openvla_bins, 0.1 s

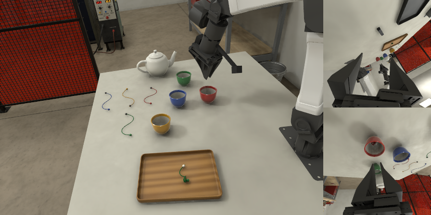R 166 -114 795, -16 57 80, -76 45 -47, 17. L 252 250 298, -29 12 95, -87 -45 -20, 75. Camera 510, -11 -80 -59

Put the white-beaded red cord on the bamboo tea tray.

128 130 131 129 128 128 57 128 128 128 128 128 128 255
